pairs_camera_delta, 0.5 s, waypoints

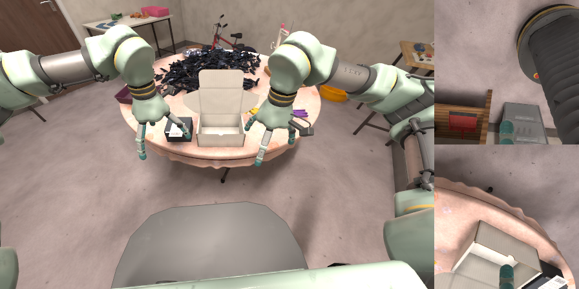R 149 -6 482, 0 66 75, -100 6 -5, 142, tips 0 -82 147, 71 41 147, -71 41 147. L -175 -24 490, 0 66 75, 100 -6 5, 142, tips 0 82 147, 71 -41 147, -71 -41 147. Base. Head -5 48. Camera 579, 0 -66 -75

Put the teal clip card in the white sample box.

R: position x=+1 y=+0 z=+0 rotation rx=+0.0 ry=-0.1 rz=+0.1 | L: position x=+1 y=+0 z=+0 rotation rx=+0.0 ry=-0.1 rz=+0.1 | base forward=+1 left=-22 turn_left=+1.9
